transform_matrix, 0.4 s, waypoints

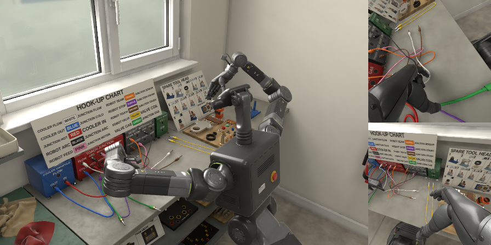R 396 -281 332, -27 55 -79, 94 -3 -34, 96, tips 15 -12 123, 21 106 124, 4 106 125, -13 107 122, -28 104 102. L 462 248 28, -19 20 -96, -24 94 24, 54, tips 15 0 124, 15 -94 125, 6 -44 75, -10 -40 66, -21 -39 60. Base. Camera -433 986 974, 56 -68 -47, -77 -64 2
right matrix: 0.211 0.939 -0.271 0.396 0.834 -0.028 0.552 -0.281 0.511 -0.342 -0.789 0.332; gripper: 0.096; thumb: 0.015 -0.012 0.123; index: 0.021 0.106 0.124; middle: 0.004 0.106 0.125; ring: -0.013 0.107 0.122; little: -0.028 0.104 0.102
left matrix: -0.952 -0.238 -0.193 0.462 -0.276 0.941 0.197 0.248 0.134 0.240 -0.961 0.028; gripper: 0.054; thumb: 0.015 0.000 0.124; index: 0.015 -0.094 0.125; middle: 0.006 -0.044 0.075; ring: -0.010 -0.040 0.066; little: -0.021 -0.039 0.060
base: 0.000 0.000 0.000

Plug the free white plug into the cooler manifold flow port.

right matrix: 0.211 0.939 -0.271 0.396 0.833 -0.028 0.553 -0.281 0.511 -0.342 -0.788 0.332
left matrix: -0.951 -0.237 -0.197 0.409 -0.275 0.941 0.197 0.255 0.139 0.242 -0.960 0.028; gripper: 0.053; thumb: 0.016 0.000 0.124; index: 0.015 -0.093 0.126
